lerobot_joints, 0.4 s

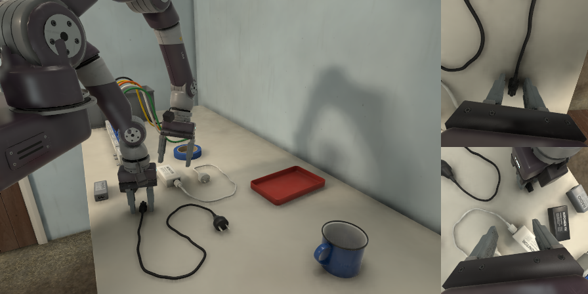R joints 16 47 37 75 2 40 -23, 387 -281 102, -30 11 -95, -7 99 14, 74. L joints -64 73 18 64 -1 25 85, 261 -220 16, 0 1 -100, -34 94 1, 39. Torso joints 839. Camera -364 -538 465, 91 14 -38, 15 -99 -1
{"right_j1.pos": 16.4, "right_j2.pos": 46.9, "right_j3.pos": 36.8, "right_j4.pos": 74.6, "right_j5.pos": 1.9, "right_j6.pos": 40.5, "right_j7.pos": -23.1, "right_grip.pos": 78, "left_j1.pos": -64.0, "left_j2.pos": 72.8, "left_j3.pos": 18.1, "left_j4.pos": 64.3, "left_j5.pos": -0.6, "left_j6.pos": 25.2, "left_j7.pos": 84.7, "left_grip.pos": 41, "t1.pos": 838.7}

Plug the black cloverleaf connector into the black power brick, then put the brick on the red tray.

{"right_j1.pos": 16.4, "right_j2.pos": 47.0, "right_j3.pos": 36.8, "right_j4.pos": 74.6, "right_j5.pos": 1.9, "right_j6.pos": 40.5, "right_j7.pos": -23.2, "right_grip.pos": 78, "left_j1.pos": -63.9, "left_j2.pos": 73.2, "left_j3.pos": 18.1, "left_j4.pos": 64.0, "left_j5.pos": -0.6, "left_j6.pos": 24.9, "left_j7.pos": 84.6, "left_grip.pos": 41, "t1.pos": 838.7}
